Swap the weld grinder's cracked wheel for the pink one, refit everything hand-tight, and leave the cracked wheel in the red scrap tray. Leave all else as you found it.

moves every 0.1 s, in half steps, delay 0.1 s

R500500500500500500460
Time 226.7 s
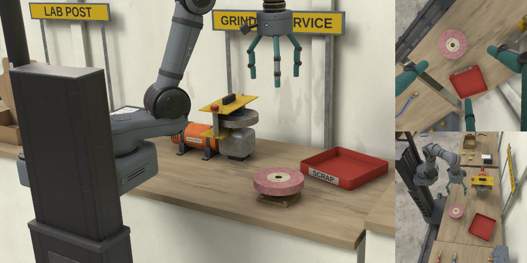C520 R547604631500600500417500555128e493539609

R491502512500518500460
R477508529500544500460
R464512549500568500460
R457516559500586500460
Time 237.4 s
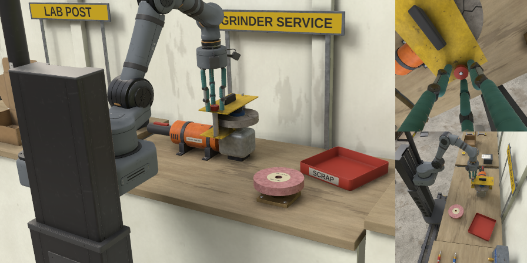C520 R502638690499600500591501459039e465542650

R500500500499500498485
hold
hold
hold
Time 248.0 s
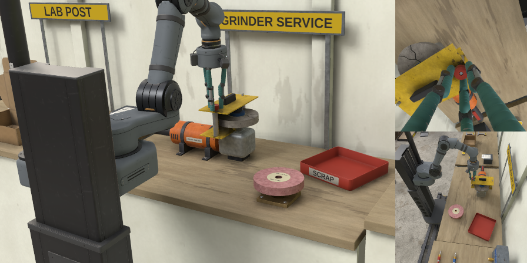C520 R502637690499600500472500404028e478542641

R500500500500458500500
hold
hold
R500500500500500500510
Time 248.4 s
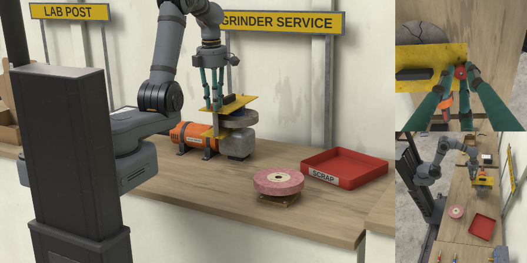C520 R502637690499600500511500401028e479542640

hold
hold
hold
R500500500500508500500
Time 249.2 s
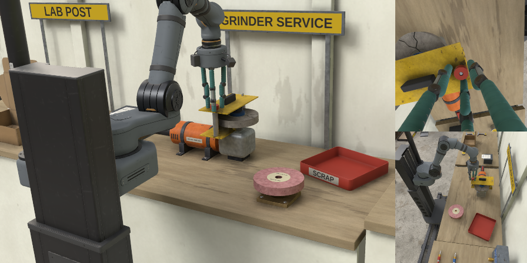C520 R502637690499600500488500401038e478542640

R500500500500608500500
R500500500500608500500
R500500500500608500500
R500500500500608500500
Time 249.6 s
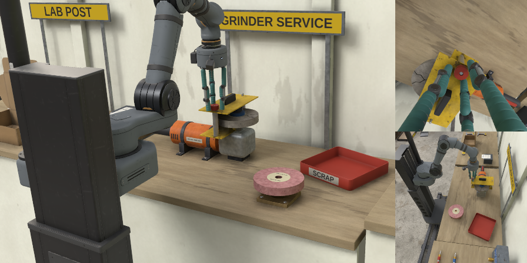C520 R502637690500600500415500448038e476541641

R500500500500608500500
R500500500500608500500
R500500500500608500500
R500500500500608500500
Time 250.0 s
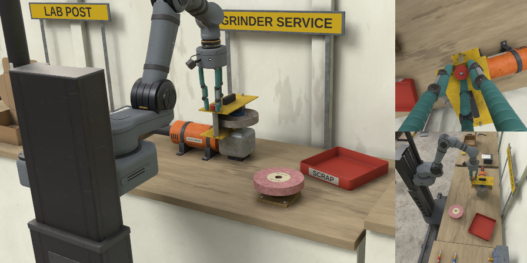C520 R502637690500600500403500525038e474541643

R500500500500606500500
R500500500500606500500
R500500500500608500500
R500500500500610500500
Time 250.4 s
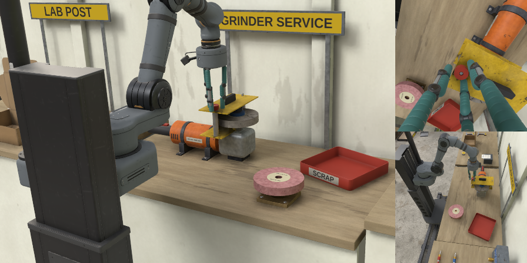C520 R502637690500600500451500587038e472540644

R500500500500608500500
R500500500500606500500
R500500500500608500500
R501500502500608500500
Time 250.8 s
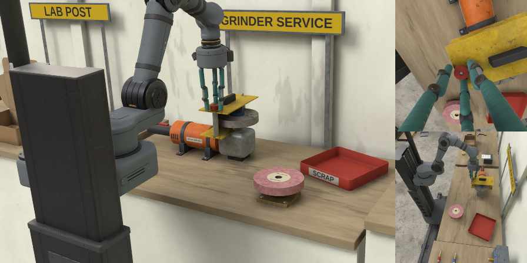C520 R502637690500600500519500598038e470541646

R501500502500608500500
R500500500500606500500
R499500498500608500500
R499498498500608500500
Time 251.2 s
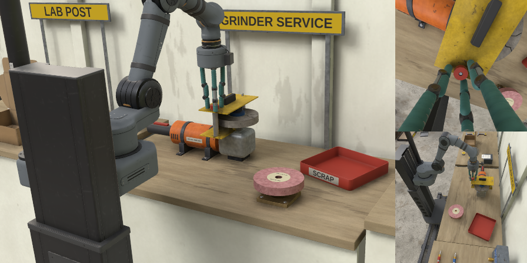C520 R503638690500600500589500545038e468541648

R500500500500608500500
R500500500500600500500
R500500500500564500500
hold
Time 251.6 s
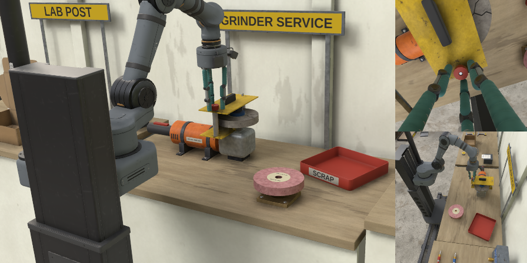C520 R502637690500600500595500469038e465541649

R500500500
hold
R500500500497500500486
hold
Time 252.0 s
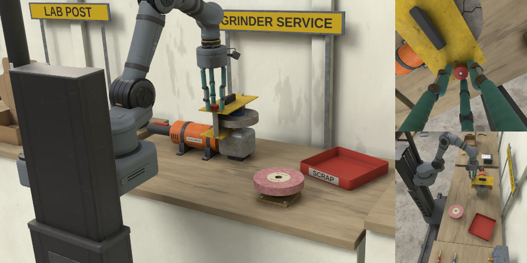C520 R502637690500600500591500460038e465541649

R501500502500500500500
hold
R500500500
hold
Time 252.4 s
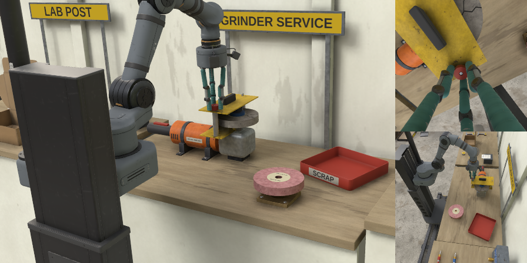C520 R502637690500600499591500459028e465542650

R500500500500492500495
R500500500500454500500
R500500500500414500500
R500500500500396500500
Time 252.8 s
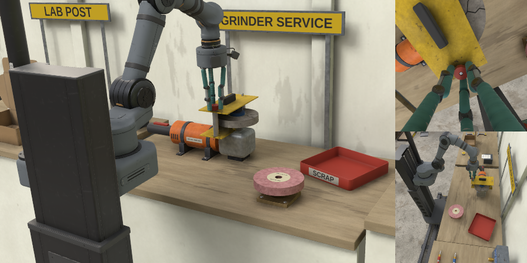C520 R502637690500600499596500472028e465542650

R500500500500394500500
R500500500500394500500
R500500500500392500500
R500500500500392500500
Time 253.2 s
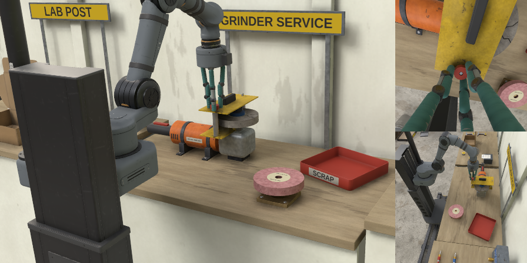C520 R502637690500600499587500548028e467541648

R500500500500392500500
R500500500500392500500
R500500500500392500500
R500500500500392500500
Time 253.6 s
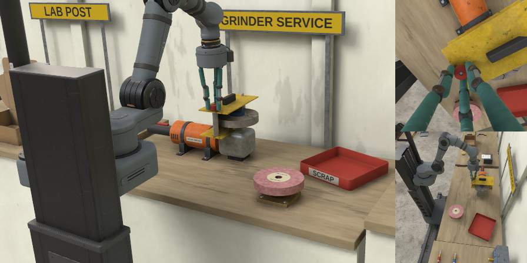C520 R502637690500600500526500597028e469541646

R500500500500392500500
R500500500500392500500
R500500500500392500500
R500500500500390500500
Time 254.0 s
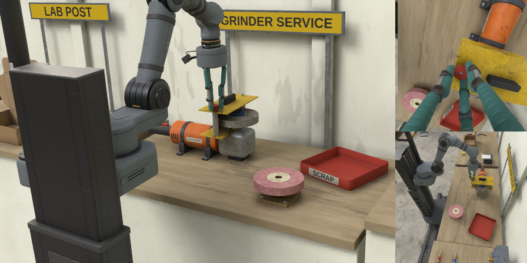C520 R502637690500600500457500590028e472540645

R500500500500392500500
R500500500500392500500
R500500500500392500500
R500500500500392500500
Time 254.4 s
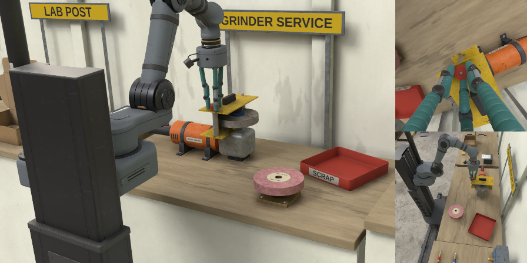C520 R502637690500600500402500522028e474541643

R500500500500392500500
R500500500500392500500
R500500500502392499500
R500500500502392499500
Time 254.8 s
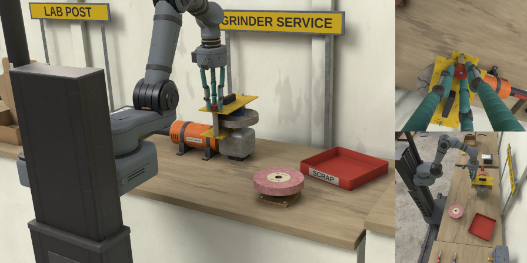C520 R502637690500600499417499445028e476541642

R500500500500392500500
R500500500500392500500
R500500500500400500500
R500500500500438500500
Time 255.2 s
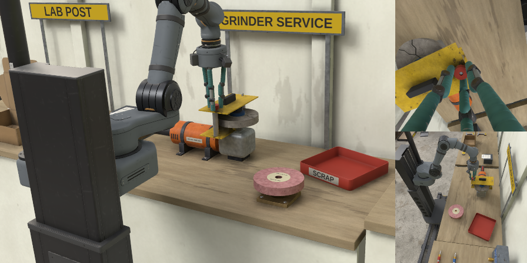C520 R502637690500600500473500404028e478542640

R500500500500476500500
hold
hold
R500500500500500500510
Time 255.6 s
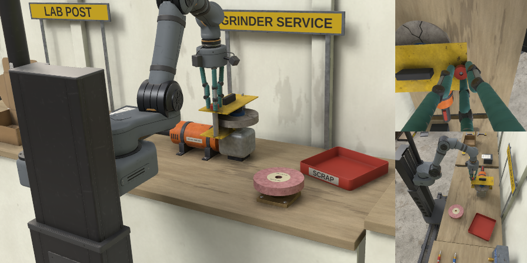C520 R502637690500600500511500401028e479542640

hold
hold
hold
R500500500500508500500
